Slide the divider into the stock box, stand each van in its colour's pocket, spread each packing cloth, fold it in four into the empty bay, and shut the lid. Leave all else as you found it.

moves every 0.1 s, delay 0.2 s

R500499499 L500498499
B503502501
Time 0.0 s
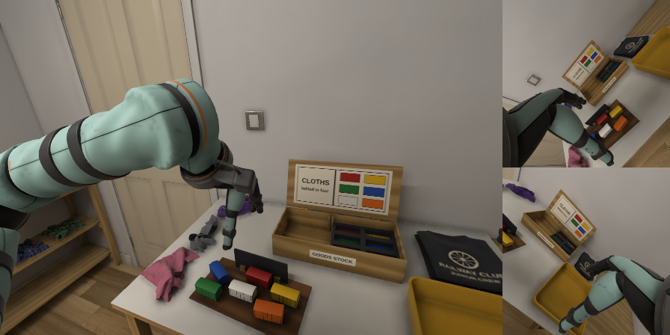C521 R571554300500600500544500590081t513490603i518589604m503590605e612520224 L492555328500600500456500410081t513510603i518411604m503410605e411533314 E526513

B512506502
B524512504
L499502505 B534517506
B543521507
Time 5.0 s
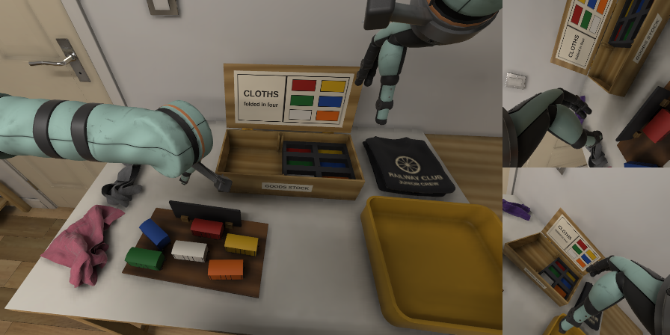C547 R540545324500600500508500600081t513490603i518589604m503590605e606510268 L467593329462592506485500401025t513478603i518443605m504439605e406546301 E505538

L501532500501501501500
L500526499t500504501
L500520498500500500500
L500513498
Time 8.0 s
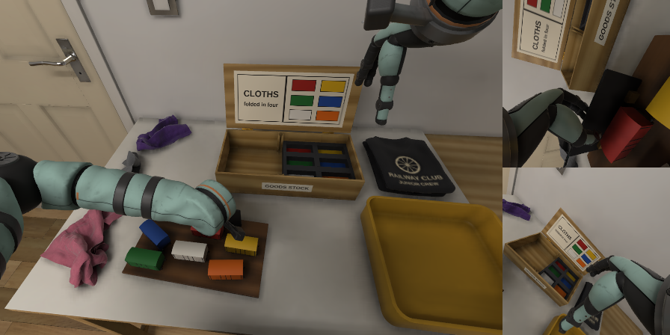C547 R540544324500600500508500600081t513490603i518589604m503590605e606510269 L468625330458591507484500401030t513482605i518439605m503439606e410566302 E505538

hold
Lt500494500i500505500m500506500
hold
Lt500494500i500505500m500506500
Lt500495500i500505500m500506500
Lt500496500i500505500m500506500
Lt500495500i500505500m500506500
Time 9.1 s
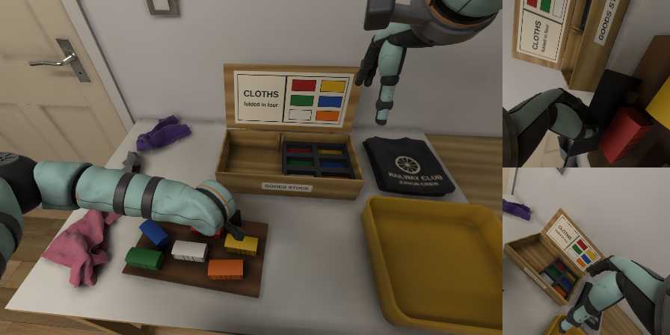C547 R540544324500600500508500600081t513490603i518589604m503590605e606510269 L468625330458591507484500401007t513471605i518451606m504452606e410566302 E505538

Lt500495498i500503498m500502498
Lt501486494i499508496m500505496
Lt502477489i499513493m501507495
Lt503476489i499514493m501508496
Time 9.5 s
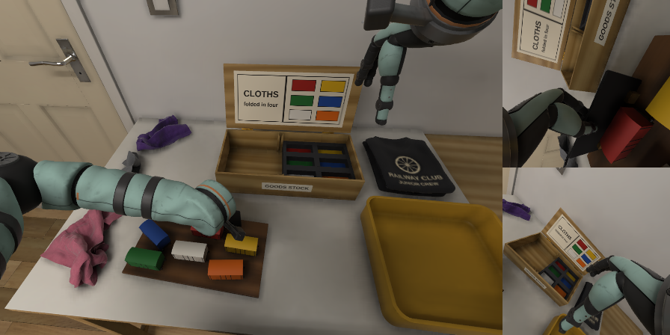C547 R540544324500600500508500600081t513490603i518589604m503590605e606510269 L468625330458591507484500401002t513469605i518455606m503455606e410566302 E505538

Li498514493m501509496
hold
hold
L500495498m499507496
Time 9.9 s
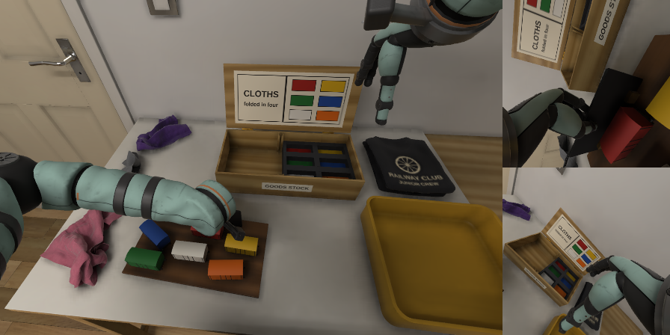C547 R540545324500600500508500600081t513490603i518589604m503590605e606510268 L468625330458591507484500401000t515468604i524457605m505456605e410566301 E505538

L500491498
L500485499
L500480499
L500475498
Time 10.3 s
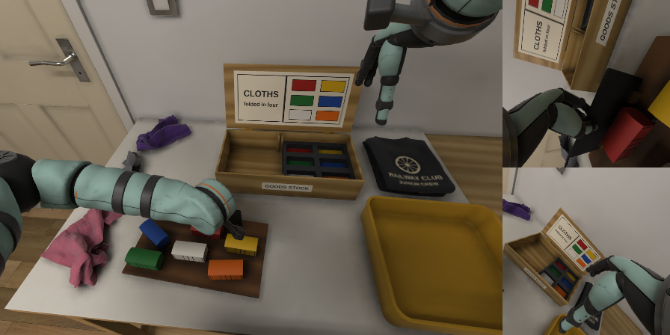C547 R540544324500600500508500600081t513490603i518589604m503590605e606510268 L468622330458591506484500401000t515468605i523457605m503456605e410564302 E505538

L500470499
L502465501500502500500
L505463503500505500500i493513493m501509495
L511469506500509500500
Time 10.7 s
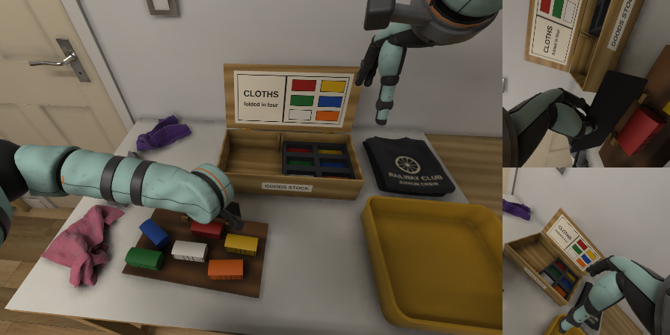C547 R540544324500600500508500600081t513490603i518589604m503590605e606510268 L468613330458591507484500401000t514468605i523457604m503455605e409558302 E505538

L516476510500513500500t503476488i494514493
L517484513501515500500
L517492513501516500500
L518497512500516500500
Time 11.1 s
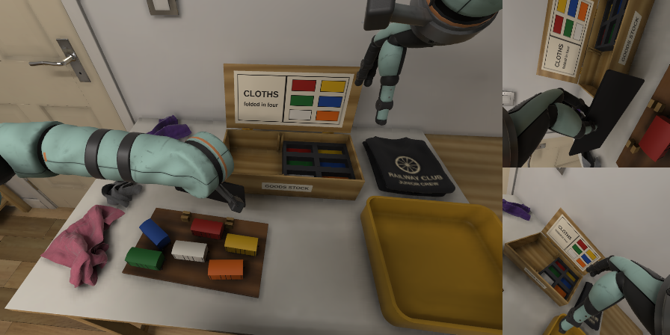C547 R540544324500600500508500600081t513490603i518589604m503590605e606510269 L473600334460591512471500404000t514468604i520456605m502456605e409552303 E505538

L517498512500516499500
L517498512501516499500
L517499512501516500500t502478490i500516492
L517499512500516500500
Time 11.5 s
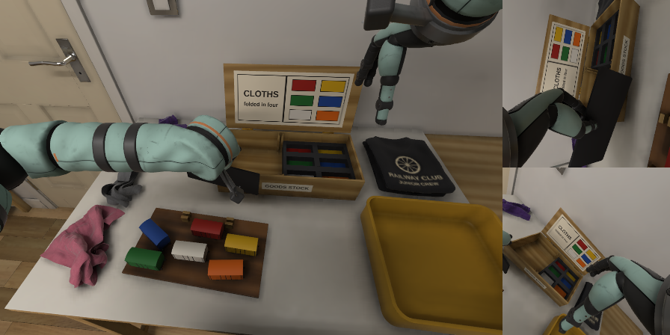C547 R540545324500600500508500600081t513490603i518589604m503590605e606510268 L481598340464591522448500414000t514467604i516454605m502457604e410555303 E505538

L517498512500516499500
L518499512501516499500
L517499512501516500500t501478489
L516498512500516500500
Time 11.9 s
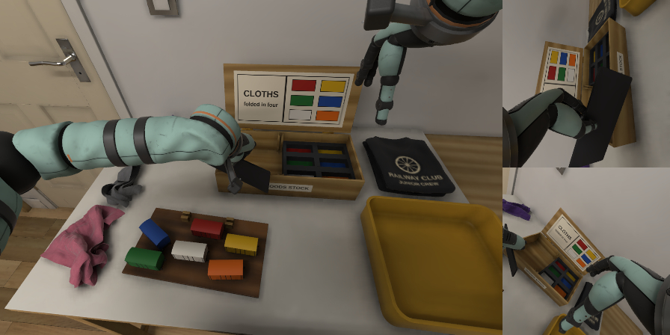C547 R540544324500600500508500600081t513490603i518589604m503590605e606510268 L489598346470591530429500430000t514467604i517454605m502457604e412558304 E505538

L517498512500516500500
L517499513500516500500
L517499513501516499500t500478490
L517498512501516499500
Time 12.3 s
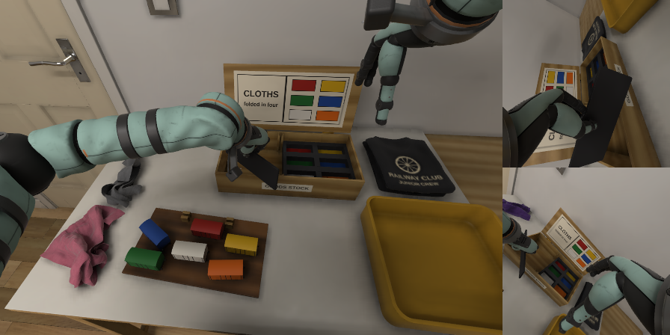C547 R540544324500600500508500600081t513490603i518589604m503590605e606510268 L497598353478591536414500449000t514466604i517454605m502457604e416559305 E505538

L517498512500515500500
L516498513500515500500
L517498513501516500500
L517498512501516500500
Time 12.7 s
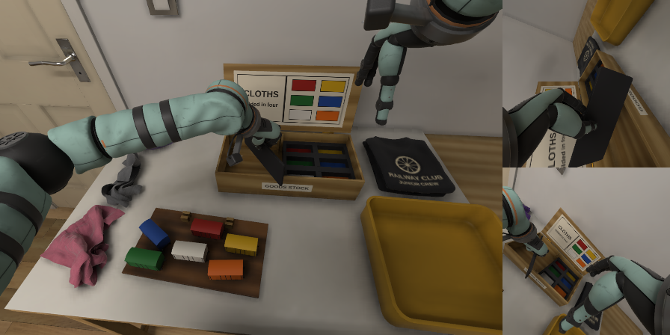C547 R540544324500600500508500600081t513490603i518589604m503590605e606510268 L506598360489591540403500474000t514467604i517454605m502457605e423560307 E505538

L516498513500516500500
L515499515501515500500
L514501517501513500500
L509503518501508500500t499478489m502507496
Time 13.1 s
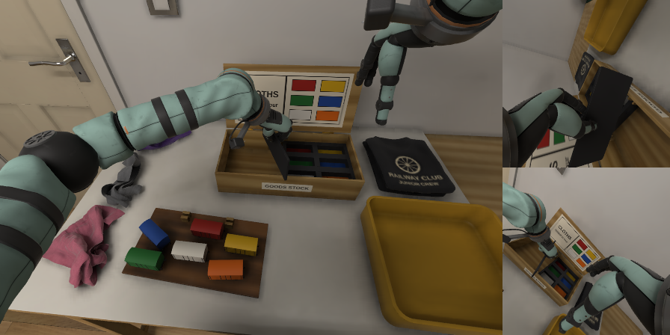C547 R540544324500600500508500600081t513490603i518589604m503590605e606510268 L514598367499591542400500498000t514467604i517454605m502457605e433562308 E505538

L504505517501503500500
L501504512
L500501506m500507497
L499499502
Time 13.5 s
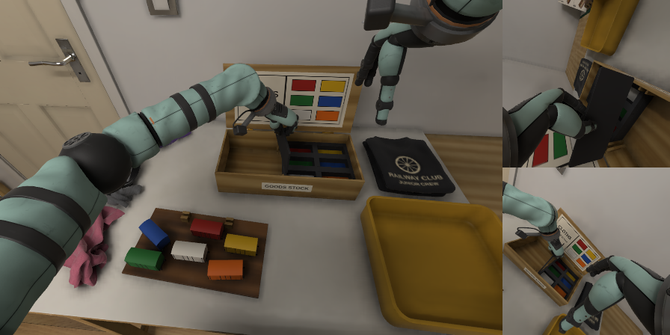C547 R540545324500600500508500600081t513490603i518589604m503590605e605510268 L518600374503591542400500508000t513467604i517454605m504456605e442563308 E505538

hold
hold
Lt502479490m500510495
hold
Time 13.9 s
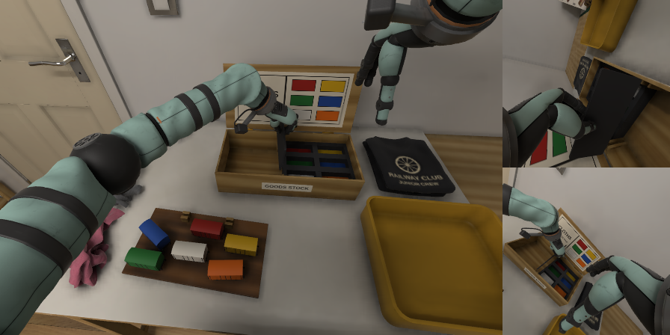C547 R540544324500600500508500600081t513490603i518589604m503590605e605510268 L518601376503591542400500508000t512466604i517455605m504454606e444563308 E505538

L499499498500500499500
L499500499500501499500
L499500499500501498500
L499501498500502497500
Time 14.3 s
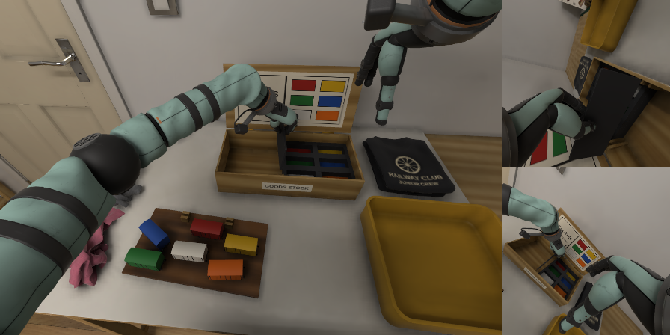C547 R540544324500600500508500600081t513490603i518589604m503590605e605510268 L518601376504591542400501508000t512467604i517455605m503455606e444563308 E505538

L499502499501502497500
L499502499501502497500
L499501499500502497500
L499501498500502498500
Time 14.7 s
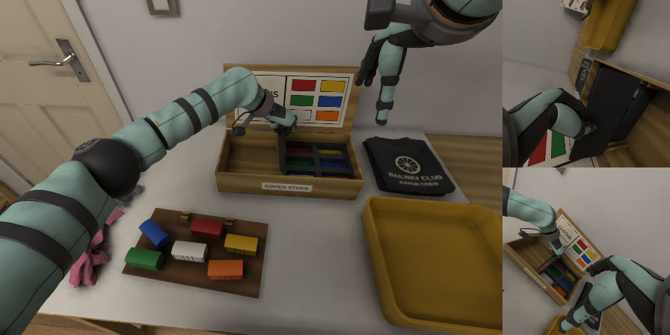C547 R540544324500600500508500600081t513490603i518589604m503590605e605510268 L518602376508590543401504511000t512467604i517455605m503455606e444565308 E505538

L499500498500501498500
L499499499
L499499499
hold
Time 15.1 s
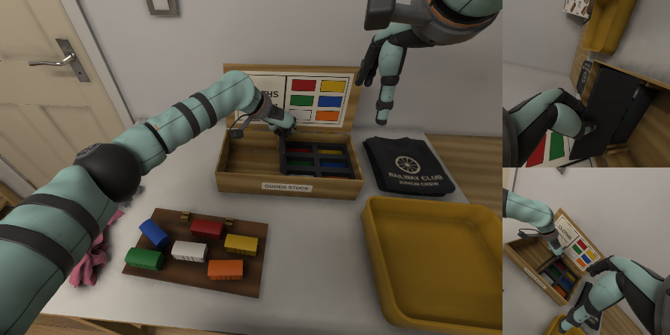C547 R540544324500600500508500600081t513490603i518589604m503590605e605510268 L518603376513590542401508513000t512467604i517455605m503455606e443567308 E505538

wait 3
L499498498
hold
L498498498
hold
L499498498
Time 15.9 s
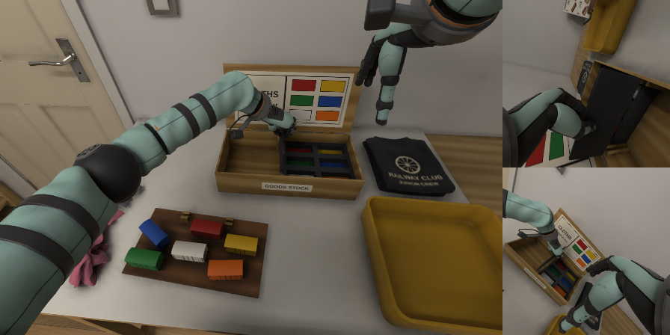C547 R540544324500600500508500600081t513490603i518589604m503590605e605510268 L518604376513590542401508513000t512467604i517455605m503455606e443567308 E505538

hold
L499498498500501500500t503479490m501511494
L499499498
L500501499
L500502499500501499500
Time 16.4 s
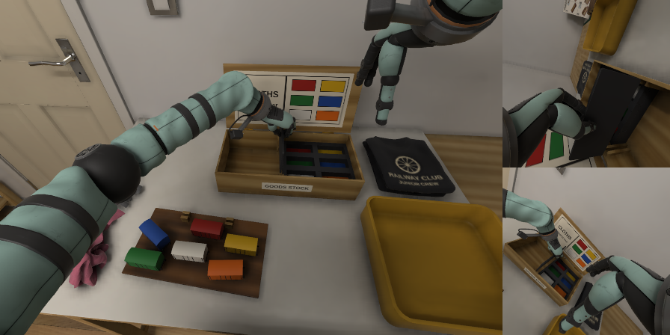C547 R540544324500600500508500600081t513490603i518589604m503590605e605510268 L518604376513590542401508514000t512467604i517455605m501455605e443567308 E505538

L499502498
L499503498
L499504498
L499504498
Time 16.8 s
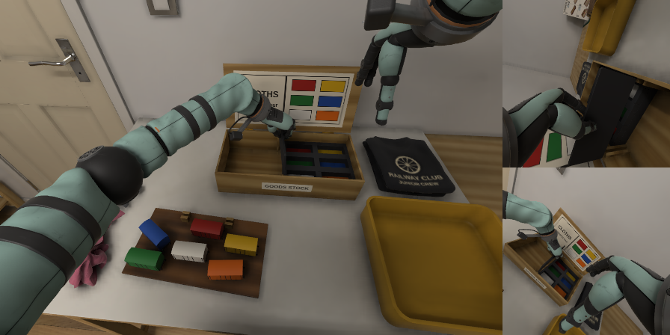C547 R540544324500600500508500600081t513490603i518589604m503590605e605510268 L518605376514590542402509515000t512467604i517455605m501456605e444569307 E505538

L499504498
L499498499
hold
hold
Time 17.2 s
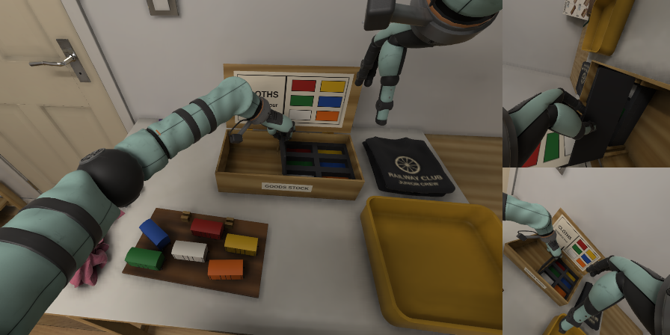C547 R540544324500600500508500600081t513490603i518589604m503590605e606511269 L518606377515590542402509515000t512467604i517455605m501456605e444569308 E505538

hold
hold
hold
hold
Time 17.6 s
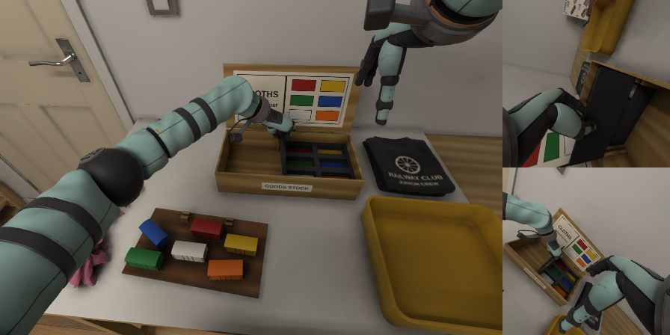C547 R540544324500600500508500600081t513490603i518589604m503590605e605510268 L518606376514590542402509515000t512467604i517455605m501456605e444569307 E505538

L500497498
L500496498500501501500
L499495498500502501500
L499496498500503501500
L500497498500503502500
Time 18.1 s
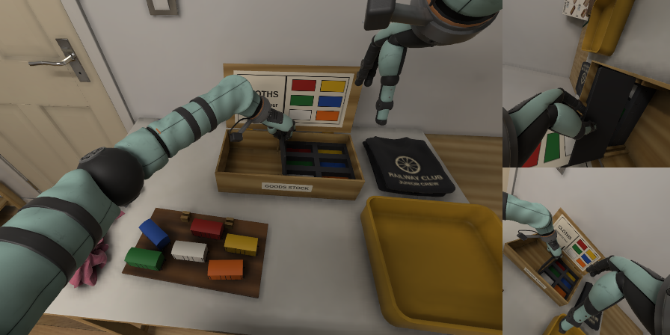C547 R540544324500600500508500600081t513490603i518589604m503590605e605510268 L518606376514590541402508516000t512467604i517455605m501456605e444568307 E505538

L500497499500503502500
L499497499500503502500t501478490i500515493m503510494
L499497498500502502500
L499498498500502502500
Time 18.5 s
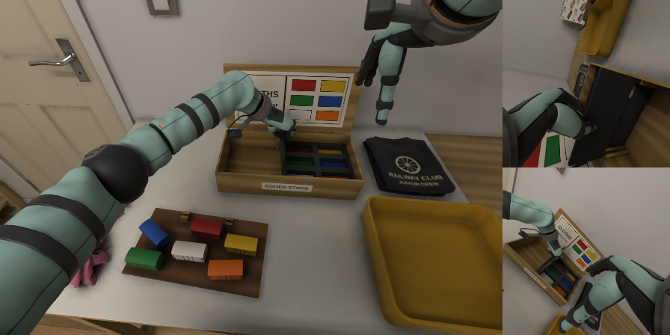C547 R540544324500600500508500600081t513490603i518589604m503590605e606510268 L519605376514590541402506520000t512467604i517455605m501456605e447567307 E505538

L499498498
hold
hold
L499497498
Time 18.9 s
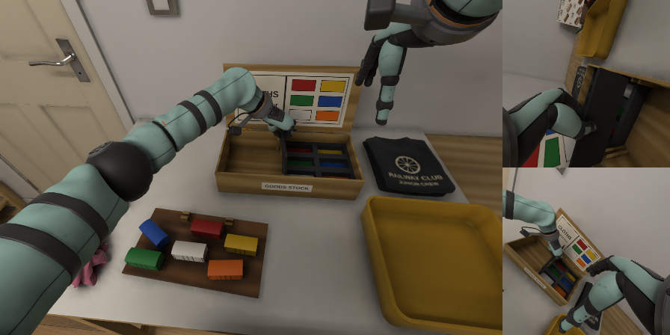C547 R540544324500600500508500600081t513490603i518589604m503590605e605510268 L518605376513591540403503523000t512467604i514455605m501457604e448566307 E505538

L499496498
L499494498
L499493497t500478490m503508496
L499493497
L499493498500501500500
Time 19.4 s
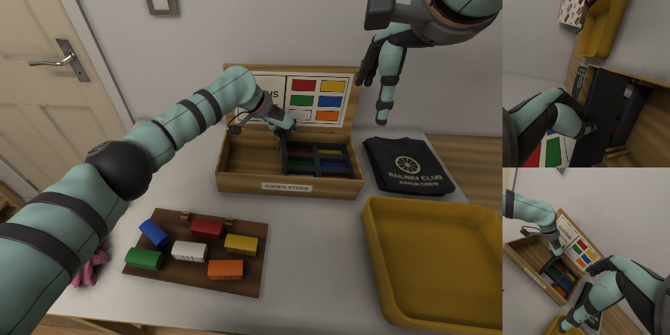C547 R540544324500600500508500600081t513490603i518589604m503590605e605510268 L518604376512591540403503523000t512467604i514455605m501457604e448565308 E505538

L499494498499502502500t499478490m500506497
L499496498499503503500
L499498498499503503500
L500498499499503503500
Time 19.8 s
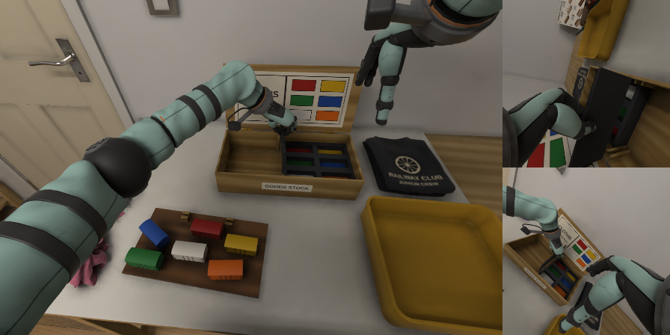C547 R540544324500600500508500600081t513490603i518589604m503590605e606510268 L518602376512591539403502525000t512467604i514455605m504456605e449564308 E505538

L500498499499504503500t501478490m501508496
L499498498499503503500
L499498498499503503500
L498498498499503503500
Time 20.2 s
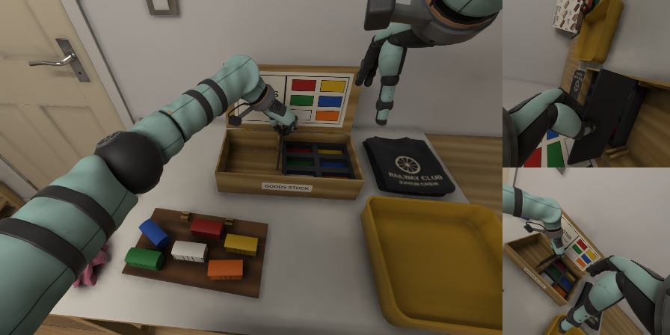C547 R540544324500600500508500600081t513490603i518589604m503590605e605510268 L519602376510593537405498531000t510467604i514455605m503456605e456560307 E505538

L498498497499502502500
L498498496499502502500e529484491
Le523488493
L499499495500500501500
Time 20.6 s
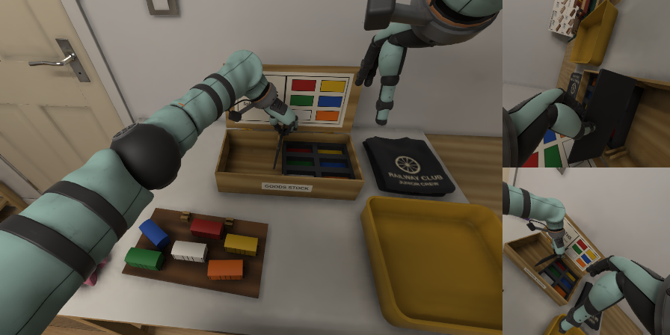C547 R540544324500600500508500600081t513490603i518589604m503590605e605510268 L518602376508593535406495534000t510467604i514455605m504456605e463557306 E505538

hold
L497498496
Le497502501
hold
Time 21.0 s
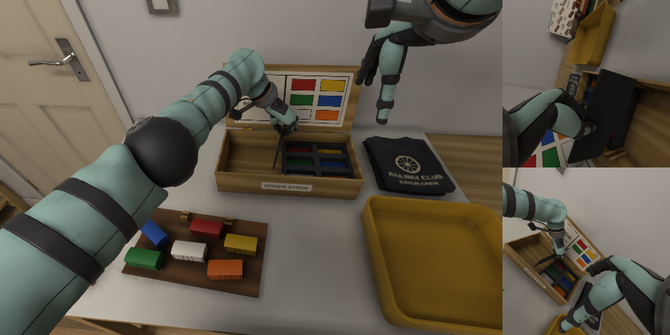C547 R540544323500600500508500600081t513490603i518589604m503590605e605510268 L518602376507594534407494535000t510467604i514455605m504456605e469553304 E505538

hold
hold
hold
hold
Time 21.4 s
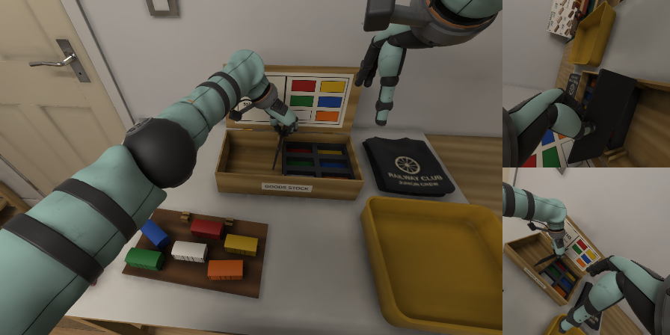C547 R540545324500600500508500600081t513490603i518589604m503590605e605510268 L518602376507594534407494535000t510467604i514455605m504456605e468554304 E505538

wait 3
Lt502478490
hold
hold
L498499496e488508504
L498499496500499499500e477514506
L497500496501497498500e477516507
L497499497501496498500
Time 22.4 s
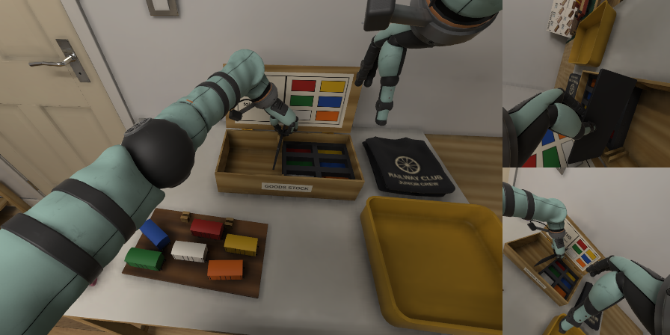C547 R540544324500600500508500600081t513490603i518589604m503590605e605510268 L518602376506594534406494535000t510467604i514455605m504456605e463556306 E505538

L498498497501496497500
L499500496501496497500
L498500497501496497500
L498500498501496497500
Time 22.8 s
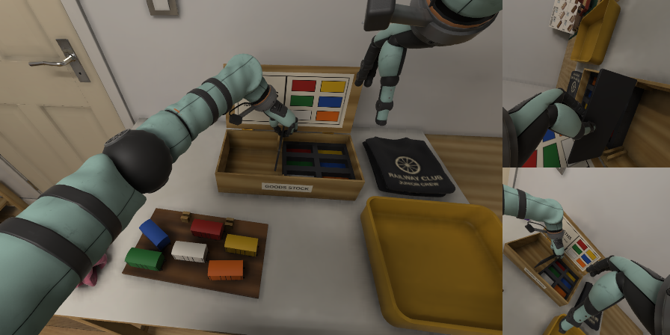C547 R540545324500600500508500600081t513490603i518589604m503590605e606510268 L518603376507593536405496530000t511467604i514455605m504456605e457561307 E505538

L499500498501496497500
L499500498501496497500
L499499498501497498500
L499499498501498498500
